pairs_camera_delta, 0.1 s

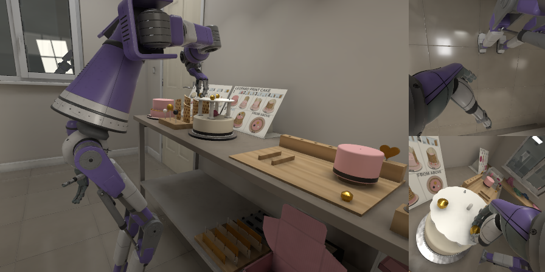R -19 -225 1176, -5 97 24, 67 21 -71, 16, tips 14 31 124, 24 63 125, 6 62 125, -10 43 56. L -629 272 1036, -24 59 -77, -20 -81 -56, 96, tips 15 12 123, 21 -106 124, 4 -106 125, -13 -107 122. Base. Camera 1079, 6 -97 -24

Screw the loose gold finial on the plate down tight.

R: rotation rx=+0.1 ry=-1.5 rz=-0.4 grip=-14 thumb thumb_x=+0 thumb_y=+4 thumb_z=-1 index index_x=-1 index_y=-2 index_z=-1 middle middle_x=+0 middle_y=-2 middle_z=-1 ring ring_x=+0 ring_y=-1 ring_z=+1 | L: position x=+0 y=+0 z=+0 rotation rx=+0.1 ry=+0.1 rz=-0.1 | base forward=+0 left=+0 turn_left=+0.0
